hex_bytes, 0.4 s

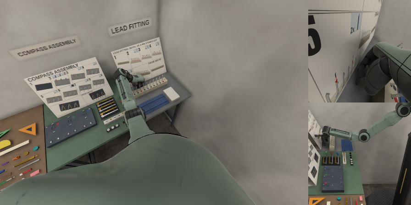R -130 736 670, 7 100 3, 78 -7 62, 0, tips 20 51 127, 26 59 128, 8 54 76, -13 51 68. Base. Head 14 56. Camera 1532, 0 83 56, 100 0 0

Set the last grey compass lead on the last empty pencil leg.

800800800800800800FFF7DF7718617D787C8588007FC8377FF7FE82F800800800800800
